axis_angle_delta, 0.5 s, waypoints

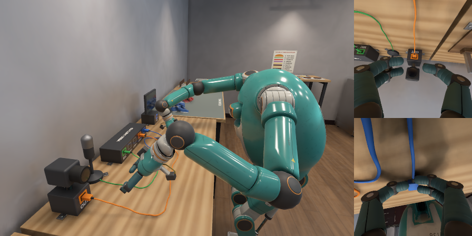R 450 -22 8, -47 -1 -88, -16 -98 10, 12, tips 0 -16 130, 12 10 129, -12 15 132. L 504 539 147, 67 -9 -73, 5 100 -7, 35, tips 0 26 129, 12 -25 130, -12 -26 131. Base. Camera 269 982 518, 19 -92 -34, -98 -20 0

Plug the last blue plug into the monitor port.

right position: 0.4 -1.0 4.6; rotation: 0.00 0.02 -1.00 17.9; gripper: 0.0; thumb: 0.0 1.9 -1.3; index: 0.0 -1.1 -0.7; middle: 0.0 -2.0 -1.1
left position: 0.0 0.0 0.1; gripper: 3.4; thumb: 0.0 0.0 0.0; index: 0.0 0.0 0.0; middle: 0.0 0.0 0.0
base: -0.1 0.0 0.0
